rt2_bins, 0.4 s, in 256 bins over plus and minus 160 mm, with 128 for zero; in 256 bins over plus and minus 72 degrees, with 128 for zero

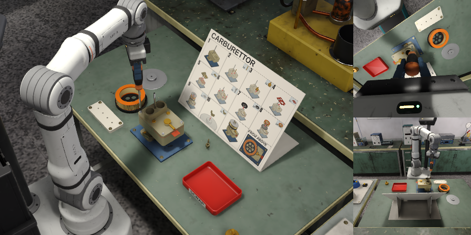R 373 161 285, -1 0 -100, 37 93 0, 31. Base. Camera -184 -829 1292, 40 55 -73, 81 -58 0

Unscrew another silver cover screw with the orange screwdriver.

0 130 129 128 127 127 40 255 128 128 128
